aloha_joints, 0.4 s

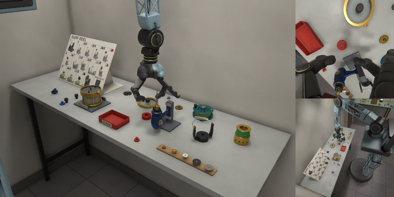R joints 18 71 0 103 -2 6 15, 606 -179 104, -1 0 -100, 86 -52 -1, 49, tips 0 -38 159, 30 123 159, 0 35 161, -30 123 159. Torso joints 873. Base. Camera -221 -830 619, 70 56 -44, 63 -78 0
[0.311, 1.239, -0.002, 1.799, -0.036, 0.112, 0.267, 0.32, 0.000, -0.038, 0.159, 0.030, 0.123, 0.159, 0.000, 0.035, 0.161, -0.030, 0.123, 0.159, 0.873, 0.000, 0.000, 0.000]

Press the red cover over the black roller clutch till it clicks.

[0.293, 1.316, 0.006, 1.761, -0.135, 0.073, 0.160, 0.32, 0.000, -0.037, 0.159, 0.030, 0.125, 0.157, 0.000, 0.035, 0.161, -0.030, 0.125, 0.156, 0.873, 0.000, 0.000, 0.000]
